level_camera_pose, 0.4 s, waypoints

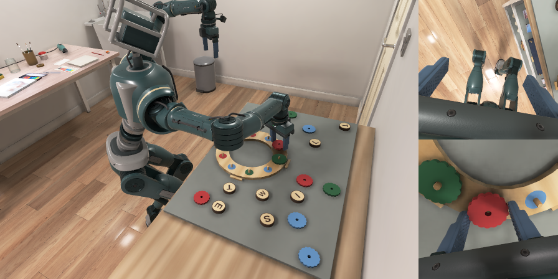R 240 706 855, 11 99 8, -54 0 84, 57. L -25 466 1290, 0 100 0, 40 0 -92, 110. Base. Camera 760, -4 62 79, 100 7 0
R560677464511599508446500584057 L494617572500600500540500408110 B500500500

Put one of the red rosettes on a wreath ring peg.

R560680464511599508446500584051
